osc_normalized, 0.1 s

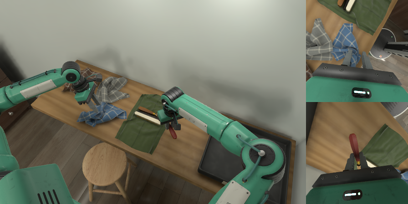R 607 -44 83, 0 0 -100, -73 68 0, 17. L 528 299 122, 1 -35 -94, -94 -33 11, 31. Base. Camera 133 -191 927, 53 26 -80, 44 -90 0

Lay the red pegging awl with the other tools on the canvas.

[0.034, 0.072, -0.006, 0.001, -0.008, 0.106, 0.77, 0.000, 0.000, 0.000, 0.000, 0.000, 0.000, 0.43, 0.000, 0.000, 0.000]
